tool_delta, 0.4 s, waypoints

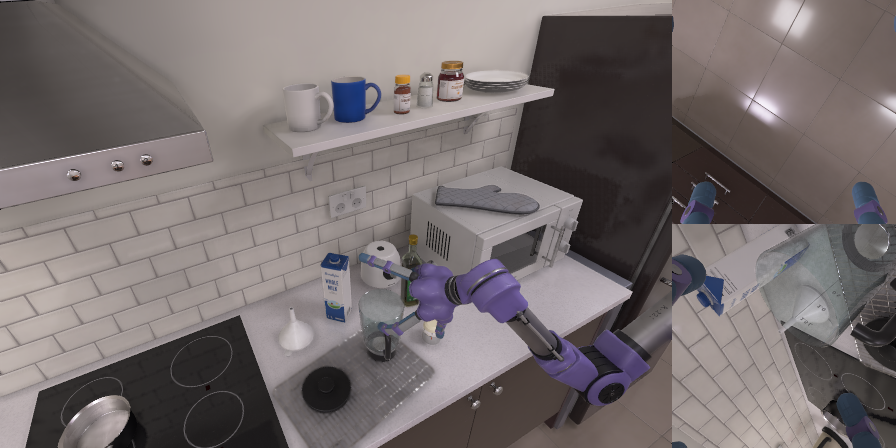R 118 641 661, -53 63 57, -55 26 -80, 152, tips 0 -86 179, 142 0 161, 0 85 179, -146 0 157. L 384 554 -92, -43 90 -6, -16 -1 99, 195, tips 0 110 179, 110 0 179, 0 -110 179, -110 0 179. Camera 1816, -3 53 85, 100 7 0

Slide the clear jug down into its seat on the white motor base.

R519507532501497530492t500502500i504500497m500497500r501500501 L500500500
